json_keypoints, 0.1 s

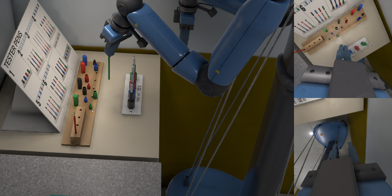R 233 -236 1006, 1 0 -100, 0 -100 0, 30. L 482 -37 1079, 28 -24 -93, -67 -75 -1, 1. Base. Camera 358 1171 1943, 0 -75 -66, -100 -4 5
{"right": {"points": [230.9, -235.6, 1126.4, 232.5, -211.0, 1006.3, 232.6, -260.6, 1006.4]}, "left": {"points": [448.5, -7.5, 1190.7, 475.4, -44.3, 1079.2, 489.2, -28.8, 1079.4]}, "base": [0.0, 0.0, 0.000]}

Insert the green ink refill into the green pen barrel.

{"right": {"points": [231.0, -235.8, 1126.3, 232.6, -211.2, 1006.3, 232.7, -260.7, 1006.4]}, "left": {"points": [425.6, -45.9, 1204.1, 445.7, -87.1, 1092.7, 461.4, -74.7, 1092.8]}}
